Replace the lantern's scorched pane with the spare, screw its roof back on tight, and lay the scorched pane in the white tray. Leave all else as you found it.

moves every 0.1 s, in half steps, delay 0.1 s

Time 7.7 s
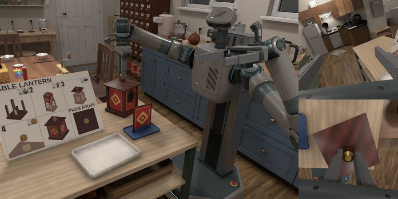C525 R468607551500600500431500572026e464557634 L546545422410507458460519590128e645610423

R502500501500350500500
R502500501500348500500
R502498501500348500500e492524488
R502498501500348500500
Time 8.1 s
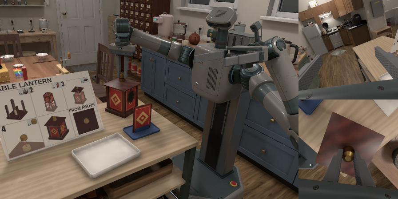C525 R467607551500600500400500500026e462561633 L546545422410507458460519590128e646610423

R502498501500350500500
R502498501500350500500
R502498501500354500500
R502498501500378500500
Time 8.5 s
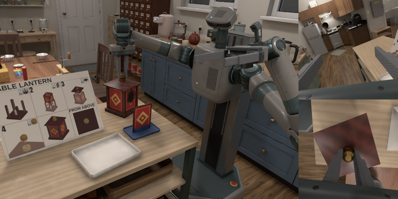C525 R467607551500600500423500436026e461565631 L546545422410507458460519590128e646610423

R502498501500408500500e497510490
R502498501500432500500
R504498501500442500500
R504498501500446500500
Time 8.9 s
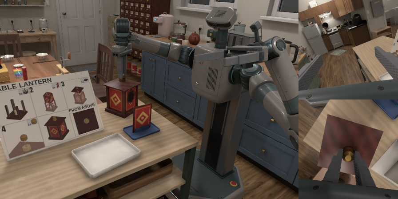C525 R467607551500600500468500405026e461567631 L546545422410507458460519590128e646610423

R504498501500444500500
R502498501500422500500e501492498
R502498501500396500500
R502498501500370500500e501498496
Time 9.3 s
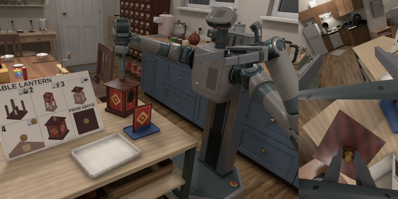C525 R467607550500600500506500400026e461567631 L546545422410507458460519590128e646610423

R502498501500358500500
R502498501500354500500e501494498
R502498501500354500500
R502498501501354502500e499500498
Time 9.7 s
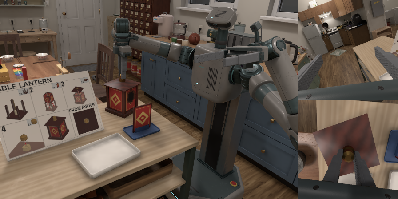C525 R467607550500600500566500425026e461567631 L546545422410507458460519590128e646610423

R503498503501356502500
R503498503501388502500
R503498503501430502500
hold
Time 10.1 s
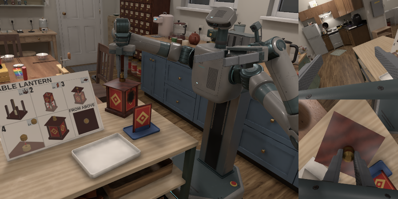C525 R467607550500600500599500486026e460569630 L546545422410507458460519590128e646610423

hold
hold
hold
R502498501500546500511e509462510
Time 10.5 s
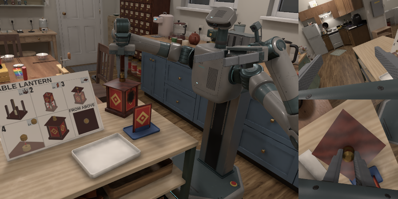C525 R467607550500600500600500494026e460569630 L546545422410507458460519590128e646610423

R502498501500592500500e518432518
R501498502501632502500
R501498504501648502500e517444516
R499498504498652501500
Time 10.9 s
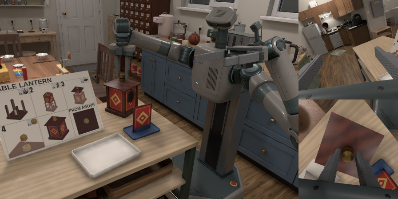C525 R468607550500600501582501442037e463560632 L546545422410507458460519590128e646610423

R499498502498654501500
R501498502498654501500e510472505
R501498504500654500500
R501498502500654500500
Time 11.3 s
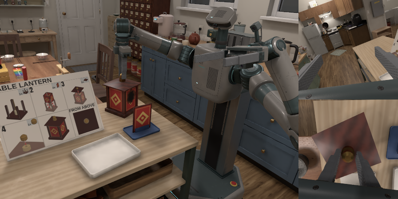C525 R468607550500600500523500403037e464555634 L546545422410507458460519590128e646610423

R501498504498654501500e512470505
R501498502498654501500
R501498502498654501500e516464504
R501498502498654501500
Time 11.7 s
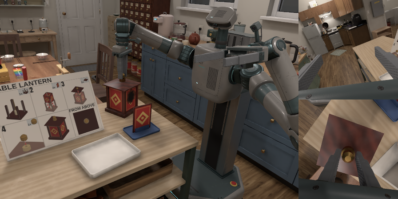C525 R468607550500600500435500424037e466550635 L546545422410507458460519590128e646610423

R501498504500654500500
R501498502500650500500e515468500
R501498504500646500500
R501498502498646501500e510476499
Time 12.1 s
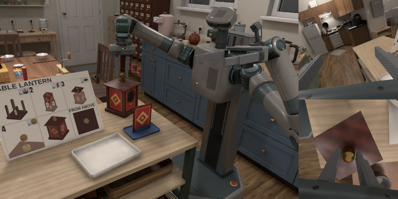C525 R468607550500600501401500485037e469545635 L546545422410507458460519590128e645610423

R501498504499650502500
R501498502498652501500
R501498504500654500500
R502498501500654500500e519464494
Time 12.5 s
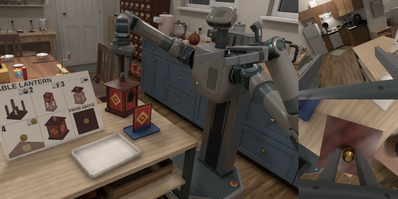C525 R468607551500600500421500561037e471541636 L546545422410507458460519590128e646610423

R502498501500654500500
R501498502500654500500
R501498504500654500500e527456492
R501498502501654502500
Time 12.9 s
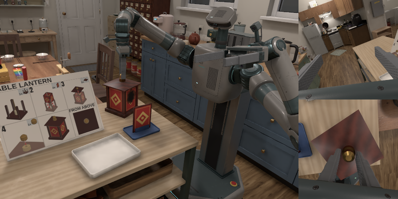C525 R468607550500600500502500600037e474535635 L546545422410507458460519590128e646610423

R501498504501654502500
R501498502499654502500
R501498502498652501500e532454489
R501498504498618501500
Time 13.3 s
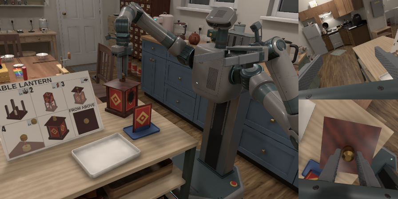C525 R468607550500600500575500566037e479527634 L546545422410507458460519590128e646610423

R499498504500568500484
R501498504500494500500
R501498502500428500500
R501498504500380500500
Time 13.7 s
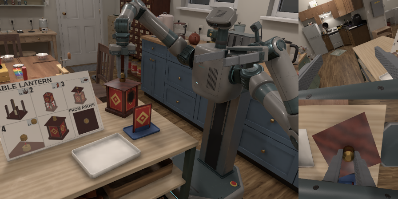C525 R468607550500600500585500553027e480525634 L546545422410507458460519590128e646610423

R501498504500356500500
R501498502500348500492e468548503
R501498502500346500500
R501498502500346500500
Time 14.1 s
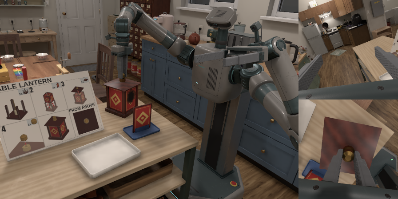C525 R468607551499600500532500595027e475533635 L546545422410507458460519590128e646610423

R501498502502346499500e475542499
R501498502502346499500
R501498502502346499500
R502498501502346499500e477540494
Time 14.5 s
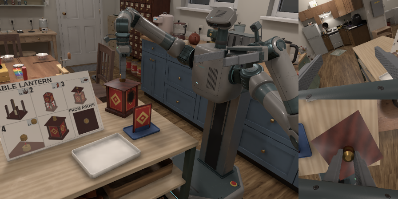C525 R467607551499600500443500582027e471539636 L546545422410507458460519590128e645610423

R502498501502346499500
R502498501500346500500
R502498501500346500500e483536492
R502498501500346500500
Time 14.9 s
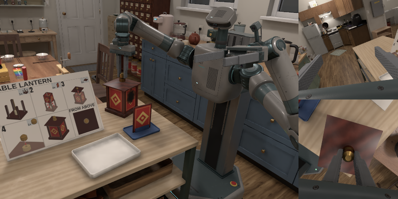C525 R467607551499600500403499524027e468545636 L546545422410507458460519590128e646610423

R502498501502346499500
R502498501502346499500e485532490
R502500501502346499500
R502500501502346499500
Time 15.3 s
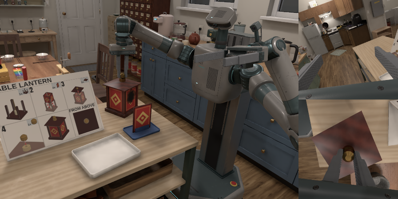C525 R467607551499600500417499445027e466550635 L546545422410507458460519590128e646610423

R502498501502344499500e487532491
R502500501502344499500
R504498501501346498500
R505498503502346499500e489530491
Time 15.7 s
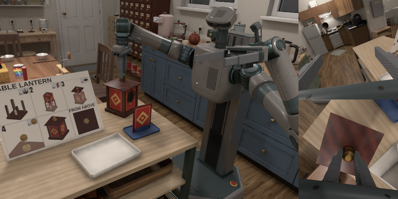C525 R467607551499600500485500401027e464556634 L546545422410507458460519590128e646610423

R503500503502346499500
R503500503502344499500e491526490
R503498503502346499500
R505498503502346499500
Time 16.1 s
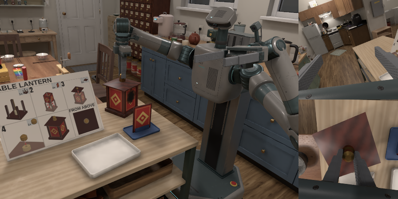C525 R467607550500600500571500429027e463560633 L546545422410507458460519590128e646610423

R505498503502348499500e492524488
R503498503502382499500
R503498503502428499500
hold
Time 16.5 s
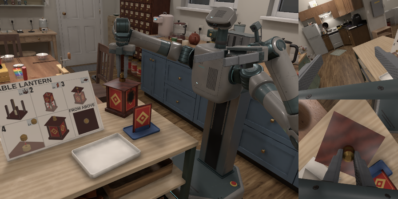C525 R467607550500600500599500486027e462563632 L546545422410507458460519590128e646610423

hold
R503498503500496500500
hold
hold
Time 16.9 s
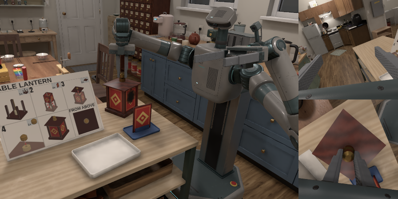C525 R467607550500600500600500495027e462563632 L546545422410507458460519590128e646610423

R503498503500546500510
R503498503500594500500
R503498503500634500500e507478502
R502500501500648500500
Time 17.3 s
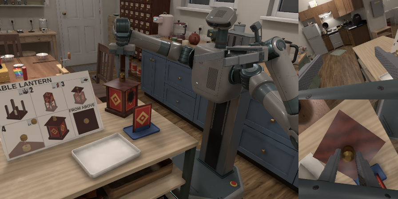C525 R468606551500600500595500469037e462562632 L546545422410507458460519590128e646610423

R501500502500652500500
R501500502500654500500e509470504
R501498502500654500500
R501498504500654500500
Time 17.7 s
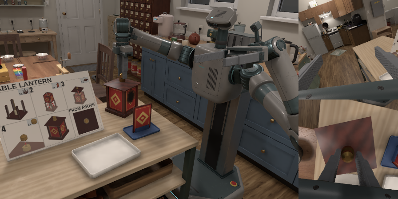C525 R468607551500600500533500405037e463557633 L546545422410507458460519590128e645610423

R501498502498654501500e510472505
R501498502498654501500
R501498502498654501500
R501498504500654500500e513468502
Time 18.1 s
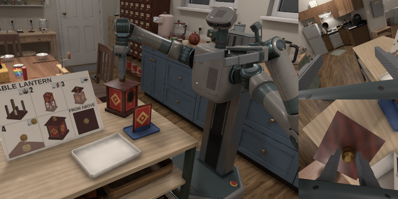C525 R468607550500600500452500412037e465553635 L546545422410507458460519590128e646610423

R501498504500654500500
R501498504500656500500
R501498502498656501500e515466502
R501498502498654501500
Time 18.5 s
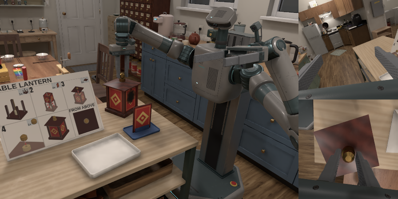C525 R468607551500600501406500466037e467548635 L546545422410507458460519590128e646610423

R501498502499654502500
R502498501500654500500e516466498
R501498502500654500500
R501498502500654500500
